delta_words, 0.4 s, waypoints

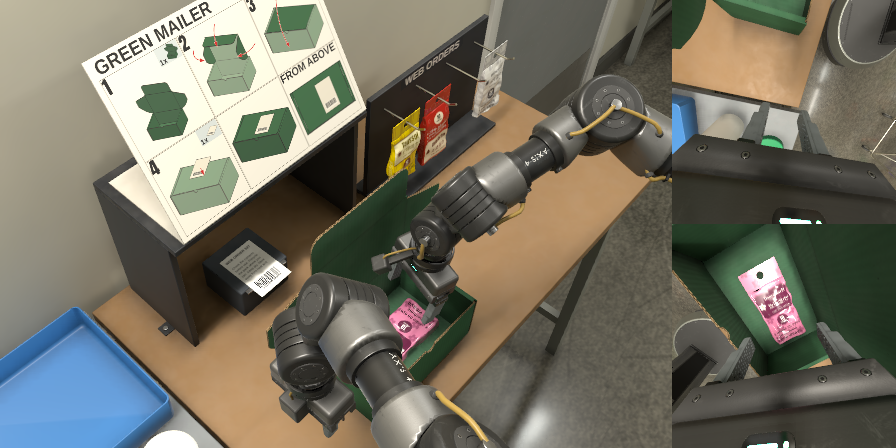R 127 1048 726, -14 99 8, -54 -14 83, 87. L -27 970 466, 5 100 5, 73 0 -68, 40. Base. Camera 1190, 0 76 64, 100 0 0

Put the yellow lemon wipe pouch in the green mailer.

R right 76 up 28 away 60 cw 17 tipleft 23 L right 0 B500500500
